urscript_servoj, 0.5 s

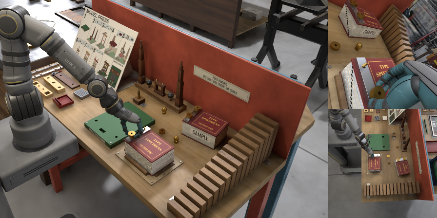R joints -75 12 -116 143 -6 7 26, 315 -238 983, 0 0 -100, 53 -85 0, 21, tips 13 22 104, 18 55 104, 3 56 104. Torso joints 593. Base. Camera -235 -948 1765, 56 57 -60, 72 -69 3
servoj([-1.3059, 0.2166, -2.0261, 2.4949, -0.1123, 0.1277, 0.4545])
rq_move(188)
set_thumb([0.013, 0.022, 0.104])
set_index([0.018, 0.055, 0.104])
set_middle([0.003, 0.056, 0.104])
set_torso([0.593])
set_base([0.000, 0.000, 0.0000])

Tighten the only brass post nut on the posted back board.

servoj([-1.0226, 0.4974, -1.6699, 2.4168, 0.0584, 0.3200, 0.8140])
rq_move(241)
set_thumb([0.014, 0.035, 0.100])
set_index([0.018, 0.048, 0.103])
set_middle([0.003, 0.053, 0.103])
